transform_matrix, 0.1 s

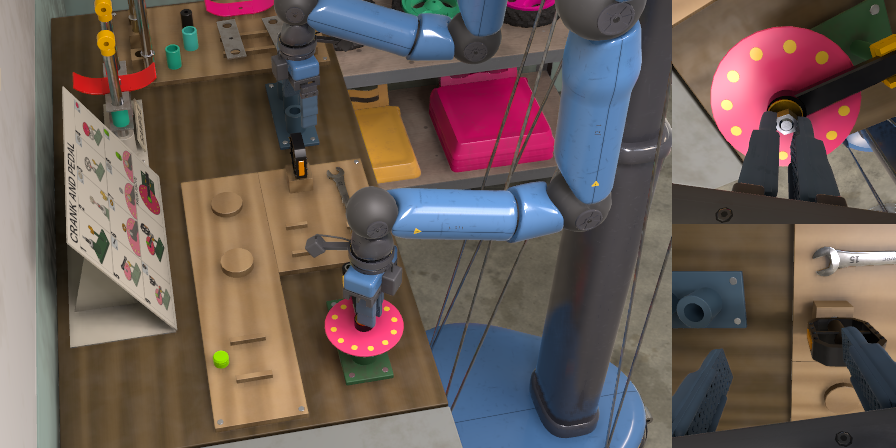R 393 -283 974, 0 0 -100, -17 99 0, 88. L 372 213 941, 0 0 -100, -61 -79 0, 14. Base. Camera 644 1333 2295, -14 -69 -71, -98 20 -1
right matrix: -0.986 -0.169 0.000 0.393 -0.169 0.986 0.003 -0.283 -0.001 0.003 -1.000 0.974; gripper: 0.088
left matrix: 0.789 -0.614 0.001 0.372 -0.614 -0.789 -0.001 0.213 0.002 0.000 -1.000 0.941; gripper: 0.014
base: 0.000 0.000 0.000

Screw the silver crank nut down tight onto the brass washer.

right matrix: -0.986 -0.169 0.000 0.393 -0.169 0.986 0.003 -0.283 0.000 0.003 -1.000 0.974
left matrix: 0.456 -0.890 0.000 0.375 -0.890 -0.456 -0.001 0.216 0.001 0.000 -1.000 0.938; gripper: 0.000
